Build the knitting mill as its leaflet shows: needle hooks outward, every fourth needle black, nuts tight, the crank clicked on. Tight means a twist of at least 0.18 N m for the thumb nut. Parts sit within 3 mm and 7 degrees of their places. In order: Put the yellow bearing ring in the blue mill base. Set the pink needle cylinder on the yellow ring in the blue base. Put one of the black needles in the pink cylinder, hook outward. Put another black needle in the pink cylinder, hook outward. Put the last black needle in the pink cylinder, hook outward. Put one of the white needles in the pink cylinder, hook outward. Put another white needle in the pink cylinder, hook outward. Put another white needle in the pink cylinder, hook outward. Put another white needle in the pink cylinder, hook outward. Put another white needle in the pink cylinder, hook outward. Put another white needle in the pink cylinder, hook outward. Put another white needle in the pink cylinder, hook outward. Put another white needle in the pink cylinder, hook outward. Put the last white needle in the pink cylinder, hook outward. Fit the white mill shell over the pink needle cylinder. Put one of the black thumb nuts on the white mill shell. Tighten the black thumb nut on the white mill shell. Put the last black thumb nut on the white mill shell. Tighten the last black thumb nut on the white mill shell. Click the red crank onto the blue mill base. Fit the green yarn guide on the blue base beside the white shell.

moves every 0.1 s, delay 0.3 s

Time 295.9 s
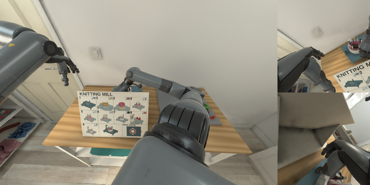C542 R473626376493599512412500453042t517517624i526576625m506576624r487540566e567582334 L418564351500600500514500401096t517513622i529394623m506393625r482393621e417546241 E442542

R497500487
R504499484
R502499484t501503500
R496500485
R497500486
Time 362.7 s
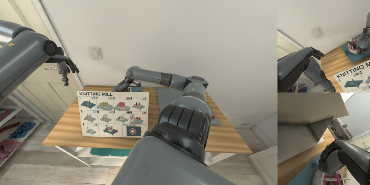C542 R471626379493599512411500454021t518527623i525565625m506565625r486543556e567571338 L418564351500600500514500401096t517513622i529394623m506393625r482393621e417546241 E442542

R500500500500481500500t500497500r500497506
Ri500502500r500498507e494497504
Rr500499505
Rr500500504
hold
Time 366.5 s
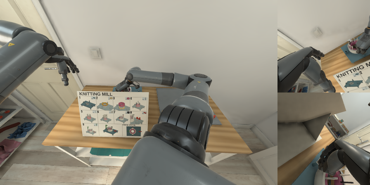C542 R471626378497599514403500477017t517529623i525562625m506562624r486543556e572567336 L418564351500600500514500401096t517513622i529394623m506393625r482393621e417546241 E442542

Rt502517495i499489497m500492497
Rt501506499i500496499m500497499
Rt500499500i500501500m500501500
Rt500499500i500501500m500501500
Rt500499500i500502500m500502500
Rt500498500i500502500m500502500
R500500500t500495500i501507500m500506500r500499502
Rt500490500i501513499m500512500r500499505
Rt500492500i501511499r500499505
Ri501505500m500506500r500499505
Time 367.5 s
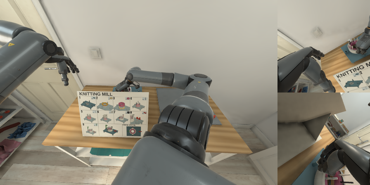C542 R471626378497599513403500477025t517525624i525567626m506566625r486542557e571567336 L418564351500600500514500401096t517513622i529394623m506393625r482393621e417546241 E442542

Rt500499500i500501500r500499505
Ri500499500r500499505
hold
hold
R500499500500498500500
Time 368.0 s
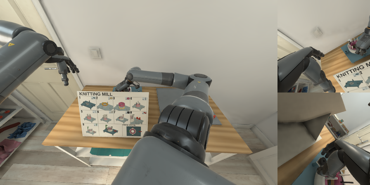C542 R471626378497599513403500477042t517517624i526576625m506576625r487540565e571567336 L418564351500600500514500401096t517513622i529394623m506393625r482393621e417546241 E442542

R501500500500486500500
R500500501500475500500
R495499505500481500500
R491499507500493500500
R490500500
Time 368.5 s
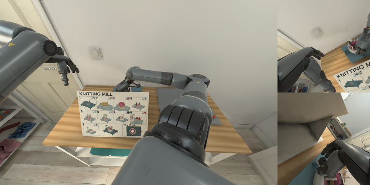C542 R471626379493599513411500455042t517517624i526576625m506576625r487540567e568569338 L418564351500600500514500401096t517513622i529394623m506393625r482393621e417546241 E442542

R492499491500500500500
R499499486
R504499485
R500499484
R495499483t503506500
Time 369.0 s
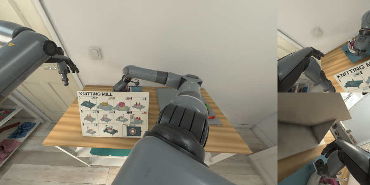C542 R468626377493599512412500453046t515514624i526576625m506576625r487540567e565570339 L418564351500600500514500401096t517513622i529394623m506393625r482393621e417546241 E442542

R498500484t503508500
R504500489t502509499
R511500503t501506499
R514500518t499500500e502498499
R504500526t499498500
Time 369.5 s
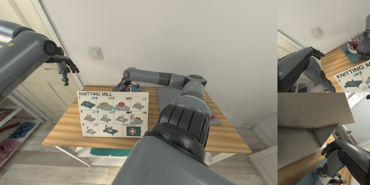C542 R469626370493599512412500453041t518519624i526576625m506576625r487540567e569569337 L418564351500600500514500401096t517513622i529394623m506393625r482393621e418546241 E442542

R491500526t499497500
R489499516
R495499505
hold
hold
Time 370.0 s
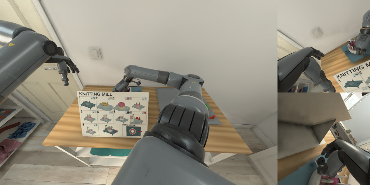C542 R469626381493599512412500453042t517518623i526576625m506576625r487540567e565570339 L418564351500600500514500401096t517513622i529394623m506393625r482393621e418546241 E442542

hold
hold
hold
R500500500
hold
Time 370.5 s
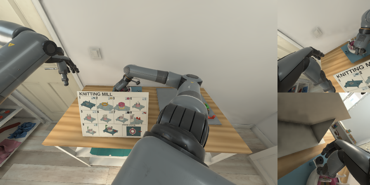C542 R469626381493599512412500453042t517517623i526576625m506576625r487540567e564570340 L418564351500600500514500401096t517513622i529394623m506393625r482393621e417546241 E442542

hold
R505500495t500503500i500497500m500497500
R509499491500498500500t500505500i500495500m500495500
R507499492500489500500t500501500i500499500m500499500
R503500497500479500500t500510498i500495499m500495498r500500499
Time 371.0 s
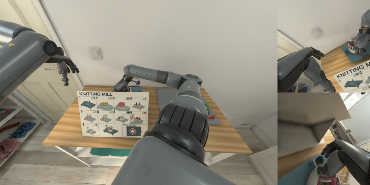C542 R470626380493599512412500453041t517518623i526575625m506576625r487540567e565570339 L418564351500600500514500401096t517513622i529394623m506393625r482393621e417546241 E442542

R501501500500474500500t499501500i500499500m500498500r500500501
R500501500500475500500t500505499i500496499m500496499r500500499
R500500500500485500500t501513497i499492498m500492498r500500497
R500499500500495500500t500498501i500501500m500501500r500500501
Rr500500501
